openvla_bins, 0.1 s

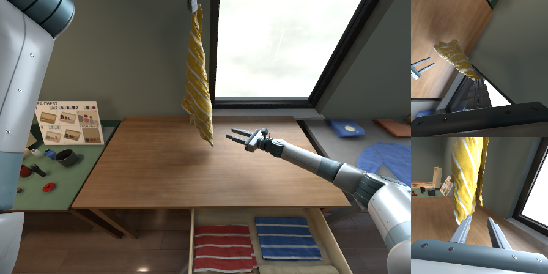R 143 -21 864, -76 -29 59, 63 -55 54, 48. L -44 -432 506, 0 11 99, -65 -76 9, 2. Base. Head 0 45. Camera 1577, 0 -70 -71

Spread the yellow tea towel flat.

126 126 132 128 123 123 95 129 130 126 128 128 128 10 128 128 128 128 128
